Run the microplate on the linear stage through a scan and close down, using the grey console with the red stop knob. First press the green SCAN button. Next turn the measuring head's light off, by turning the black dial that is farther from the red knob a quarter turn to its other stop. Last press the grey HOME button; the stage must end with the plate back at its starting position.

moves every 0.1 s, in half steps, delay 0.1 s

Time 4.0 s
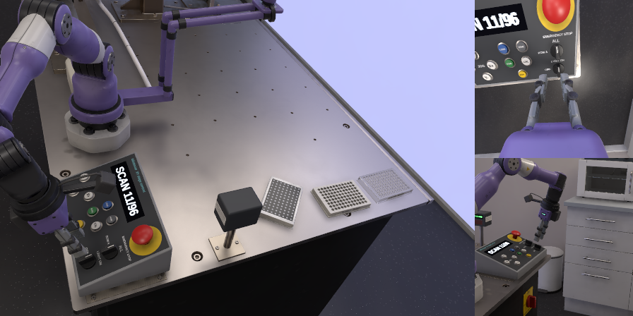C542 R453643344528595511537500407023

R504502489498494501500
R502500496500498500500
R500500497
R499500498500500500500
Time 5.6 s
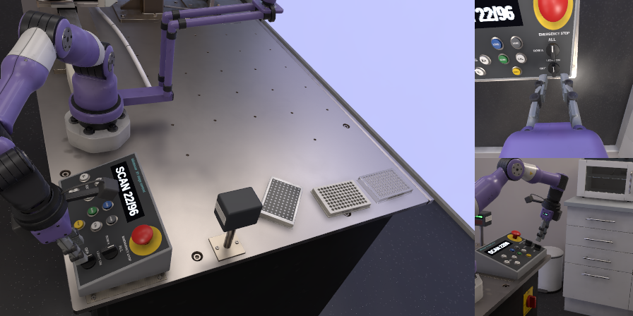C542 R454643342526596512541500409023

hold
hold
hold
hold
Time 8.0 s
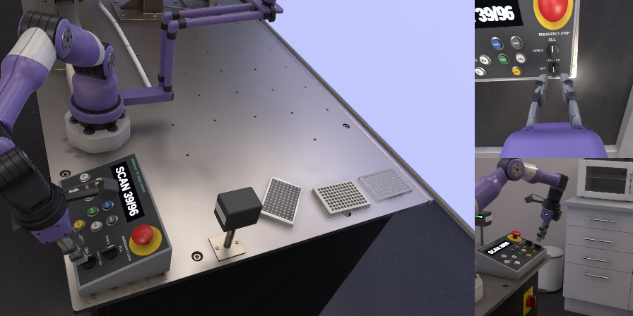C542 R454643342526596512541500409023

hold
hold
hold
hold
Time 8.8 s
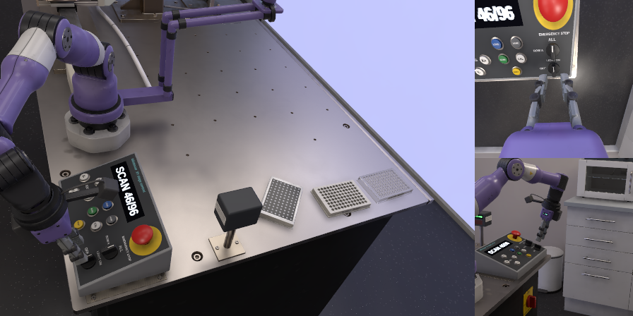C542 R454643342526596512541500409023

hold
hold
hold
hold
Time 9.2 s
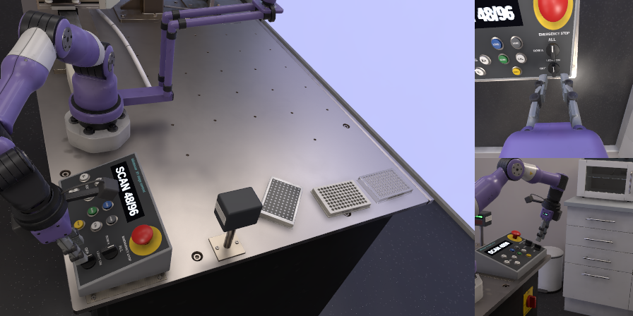C542 R454643342526596512541500409023

hold
hold
hold
hold
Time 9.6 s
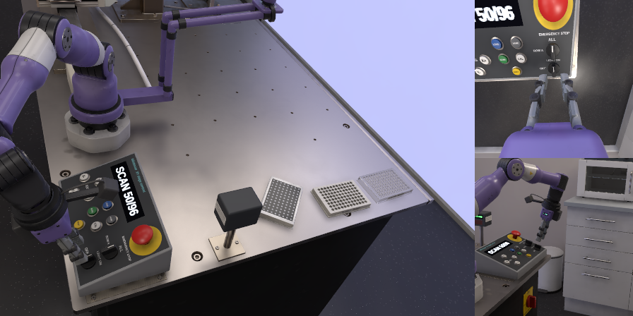C542 R454643342526596512541500409023

hold
hold
hold
hold
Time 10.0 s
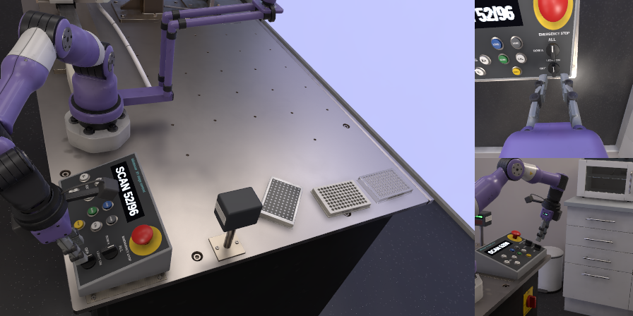C542 R454643342526596512541500409023

hold
hold
hold
hold
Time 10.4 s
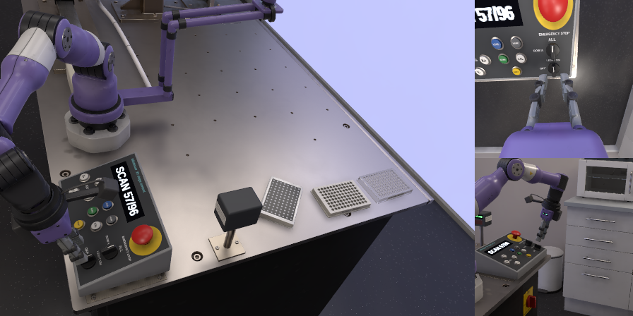C542 R454643342526596512541500409023

hold
hold
hold
hold
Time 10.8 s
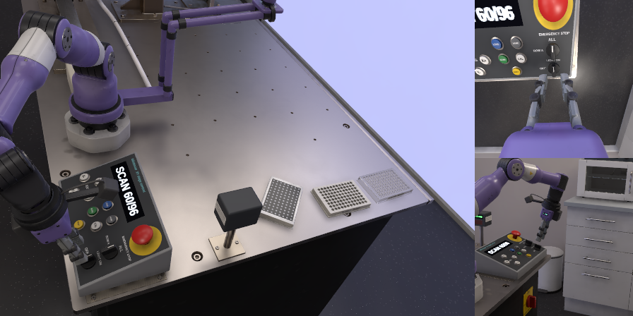C542 R454643342526596512541500409023

hold
hold
hold
hold
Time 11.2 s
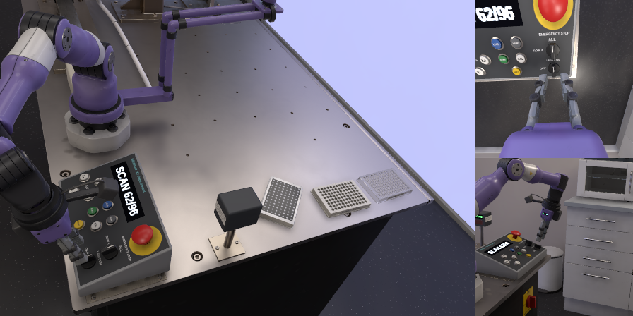C542 R454643342526596512541500409023

hold
hold
hold
hold
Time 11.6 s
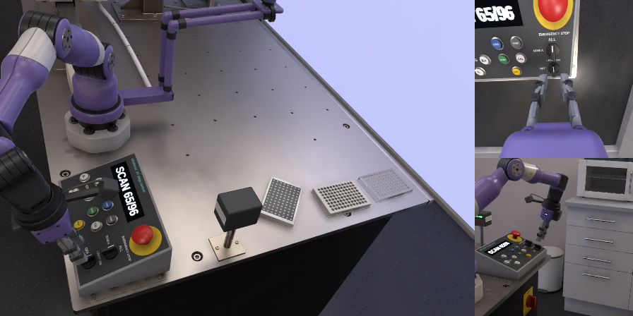C542 R454643342526596512541500409023

hold
hold
hold
hold
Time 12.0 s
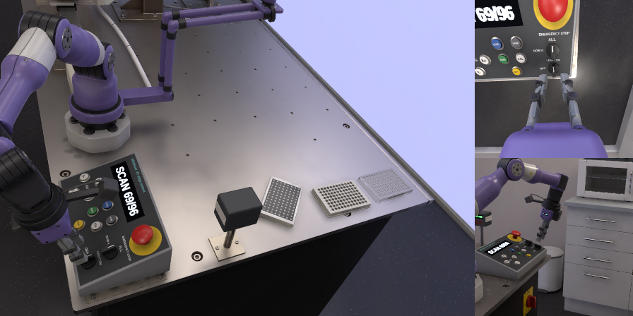C542 R454643342526596512541500409023

hold
hold
hold
hold
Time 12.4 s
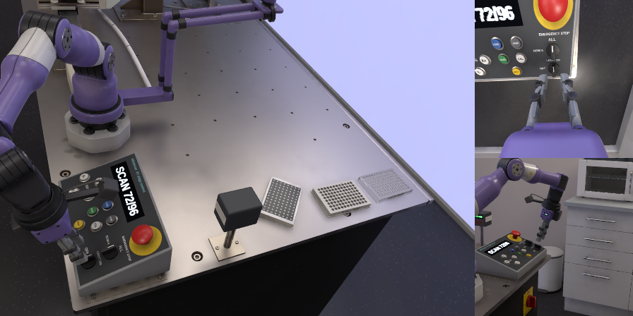C542 R454643342526596512541500409023

hold
hold
hold
hold
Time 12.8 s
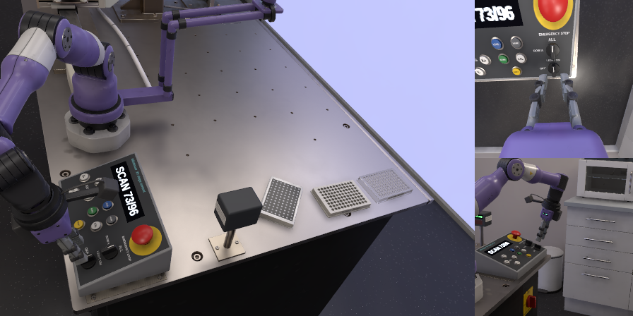C542 R454643342526596512541500409023

hold
hold
hold
hold
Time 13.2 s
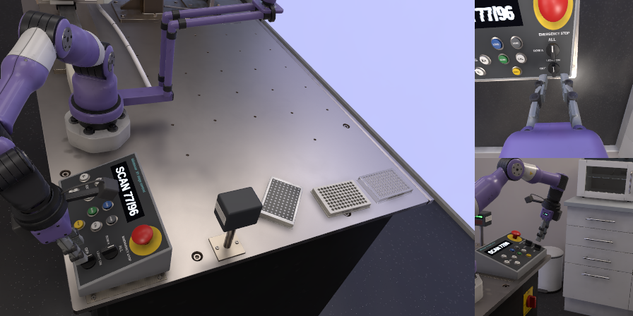C542 R454643342526596512541500409023

hold
hold
hold
hold
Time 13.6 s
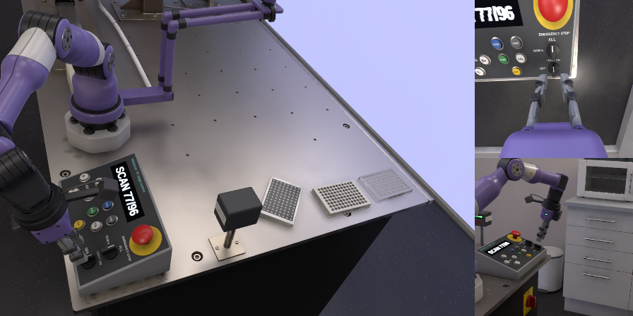C542 R454643342526596512541500409023

hold
hold
hold
hold
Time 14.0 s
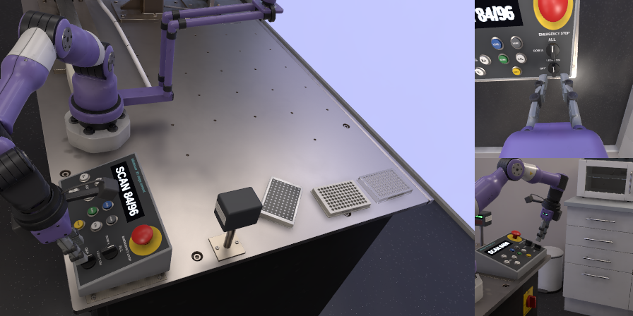C542 R454643342526596512541500409023

hold
hold
hold
hold
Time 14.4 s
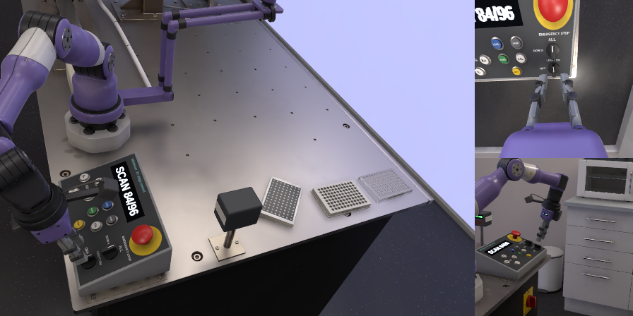C542 R454643342526596512541500409023

hold
hold
hold
hold
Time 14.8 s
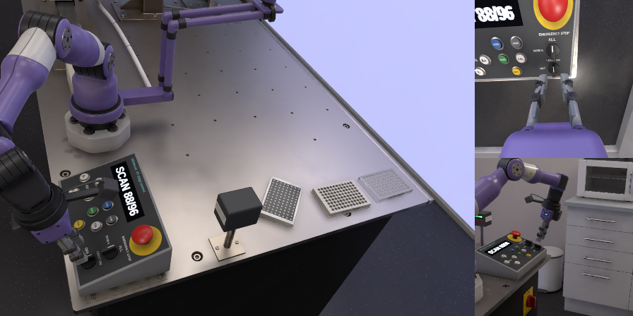C542 R454643342526596512541500409023

hold
hold
hold
hold
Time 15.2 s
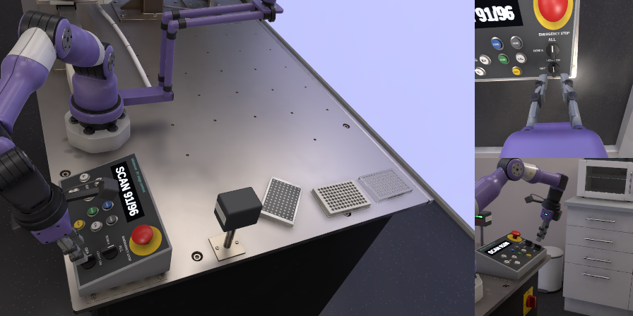C542 R454643342526596512541500409023

hold
hold
hold
hold
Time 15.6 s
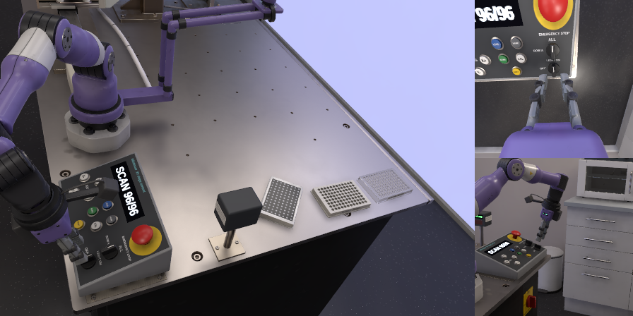C542 R454643342526596512541500409023

hold
hold
hold
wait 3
R504516502
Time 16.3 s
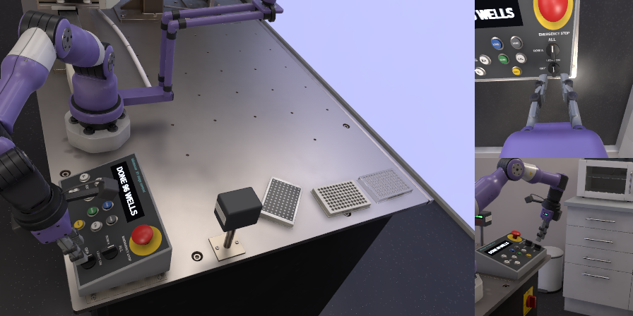C542 R454643342526596512541500409023

R508532506
R508536506
R507530505
R505518503
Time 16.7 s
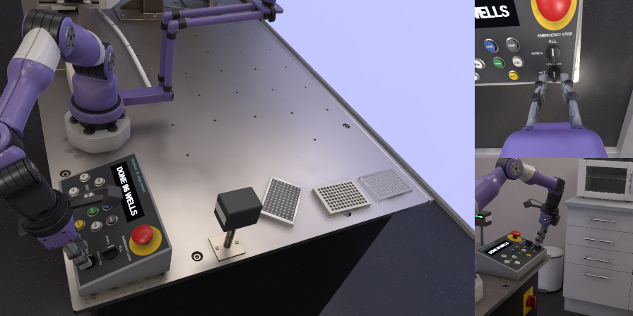C542 R455649343526596512541500409023

hold
R500500500
R500500500500502500477
hold
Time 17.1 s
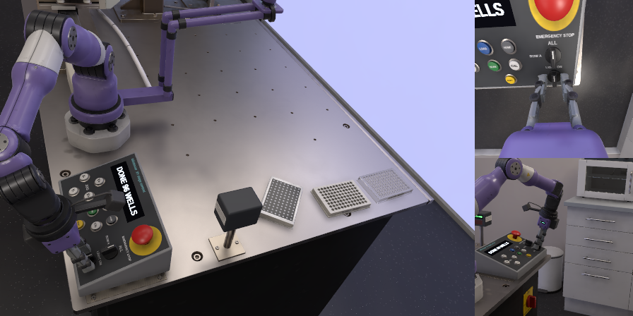C542 R456651343526596512541500409023

R500500500500500500500
hold
hold
hold
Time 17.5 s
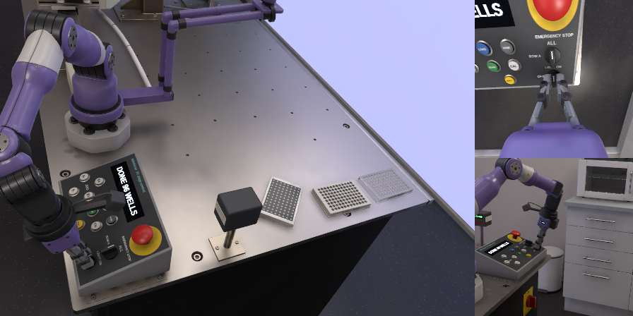C542 R456651343526596511541500409008

R498500501500496500500
R498500501495476497500
R498500501488452495500
R498500501479426491500
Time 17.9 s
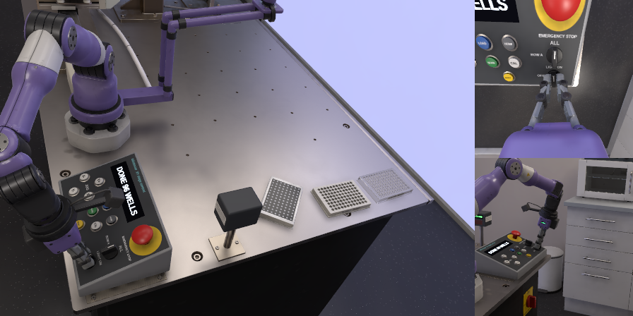C542 R456651343526596511552496415008

R498500501475406490500
R498500501474400488500
R500500500472398490500
R500500500472402490500
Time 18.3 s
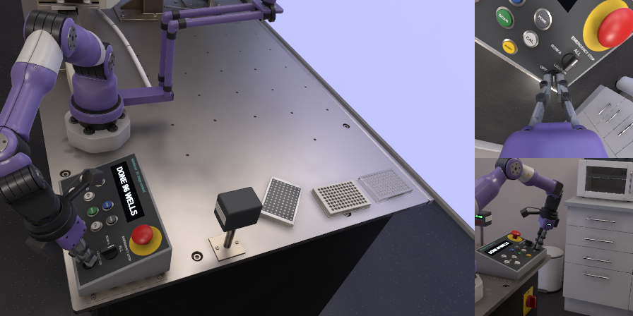C542 R456651343527596512593478470008

R500500500475410490500
R501500502481428490500
R501500502486448493510
R501500502492472497509
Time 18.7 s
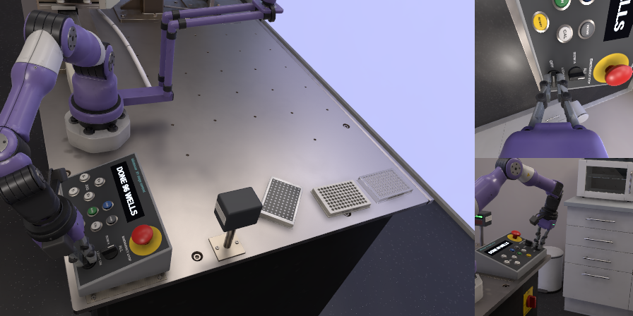C542 R456651343526596512590471533008

hold
hold
hold
hold
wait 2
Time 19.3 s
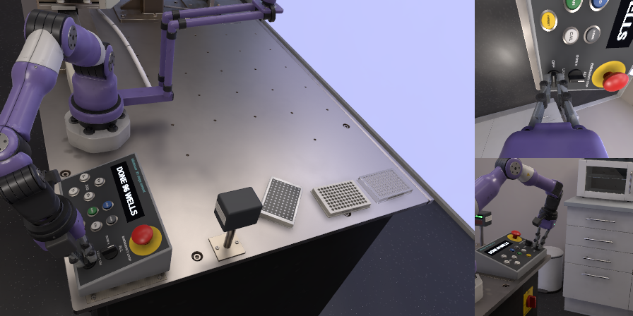C542 R456651343526596511587471540008

hold
hold
hold
hold
R493478498500502500500
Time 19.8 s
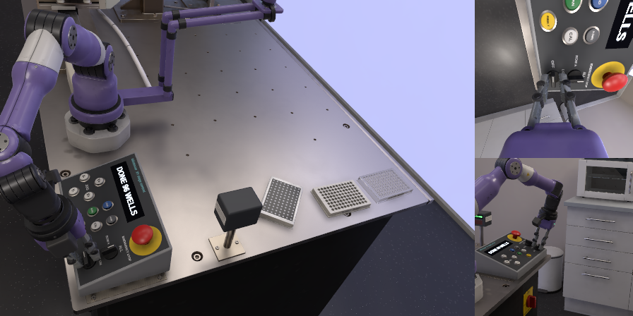C542 R456651343526596512587471540017

R489458499499506498483
R496460514493516492500
R503474531490526488500
R506484537487532485500
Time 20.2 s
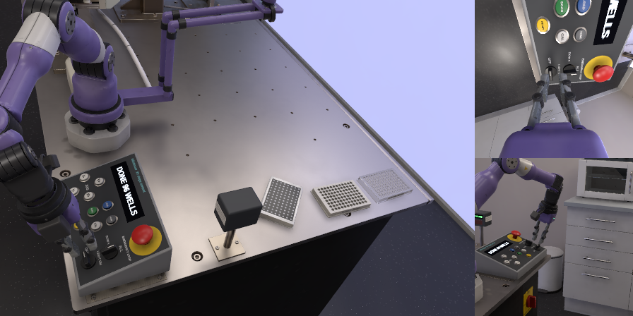C542 R455644345531595505589469534017

R507490536487532485500
R510496533488532486500
R510498533488532486500
R512498535488532486500
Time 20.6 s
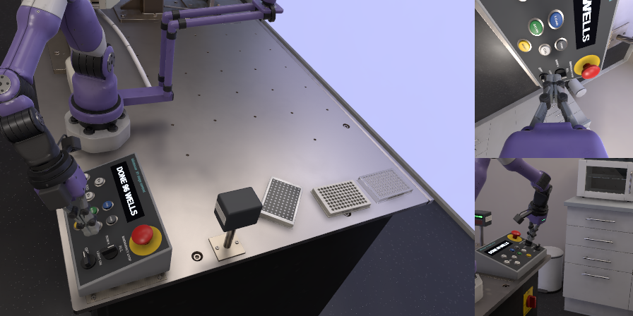C542 R457642353540590486591461514000

R512500535488532486500
R513506536488530486500
R515512535488528486500
R512518526492522491500
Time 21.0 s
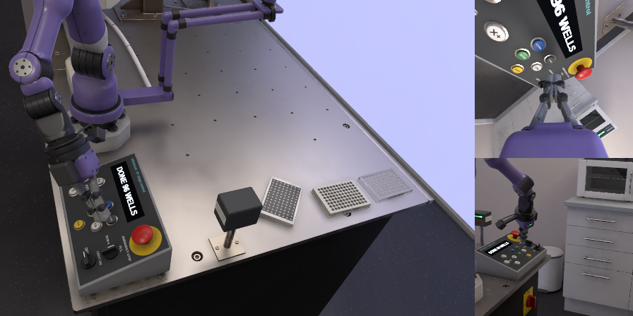C542 R460643361544583467588452497000

R509522516496514495500
R508522509497506497500
R505518503
R503510500
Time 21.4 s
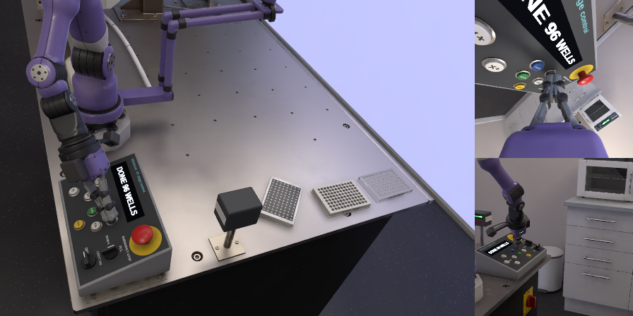C542 R462647364544580460585448490000

hold
hold
R500504500
hold
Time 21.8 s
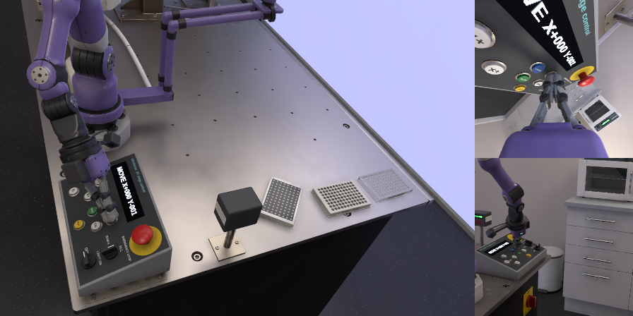C542 R462648364544580460585448491000

R497488500
R490468498501500502540
R484442500500500500540
R480418501500500500540
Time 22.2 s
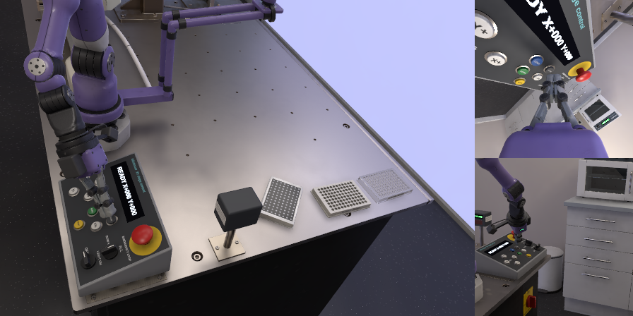C542 R460643364544581460585449490000

R477410507500500500540
R476410512500498500540
R482426513500498500540
R488448510500500500540
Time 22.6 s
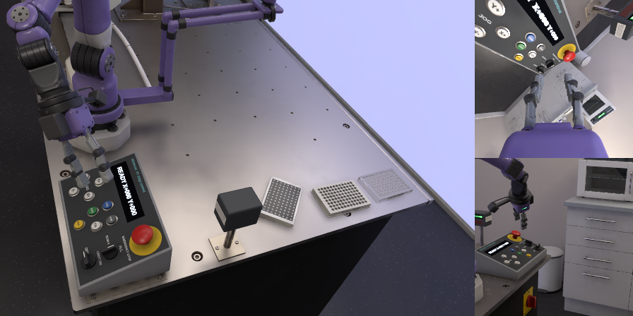C542 R455624366544580460585449491044

R494472508500500500530
R497490503
hold
hold
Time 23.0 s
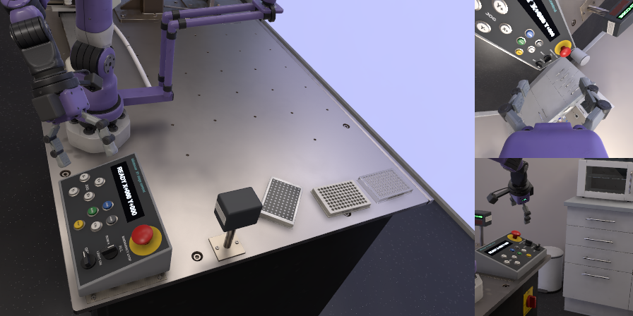C542 R454618368544580460585449491082

hold
hold
hold
hold
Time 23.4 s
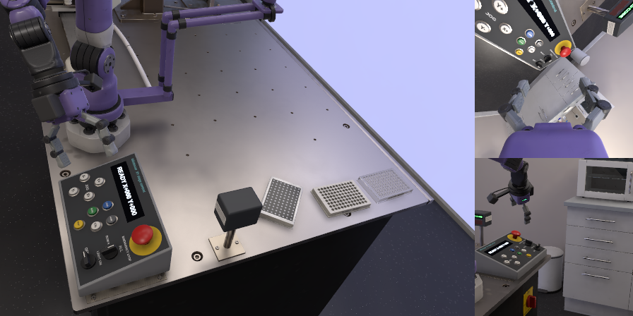C542 R454618368544580460585449491082

hold
hold
hold
hold
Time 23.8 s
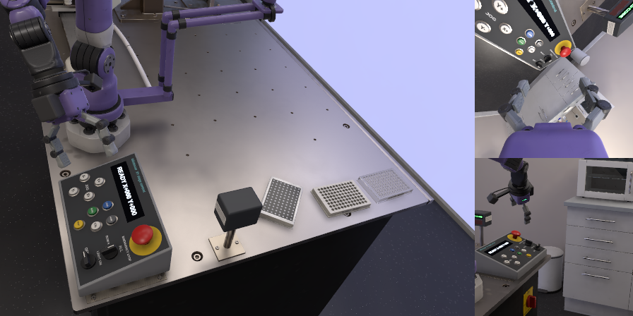C542 R454618368544580460585449491082

done
